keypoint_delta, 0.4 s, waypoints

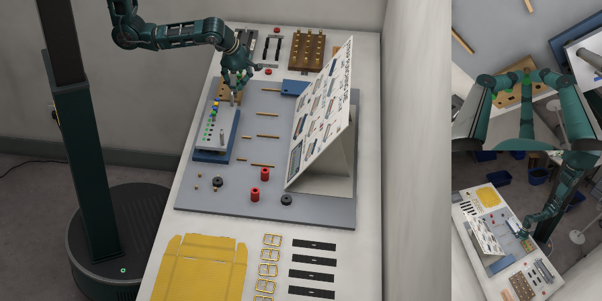R 12 1286 1693, 0 100 0, -94 0 -35, 10, tips 0 -13 151, 12 7 151, -11 6 151. Base. Camera 1358, -1 68 73, 100 2 0

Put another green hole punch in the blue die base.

R500492500491501497509501503t500510495i487492493m513492492 B500500500
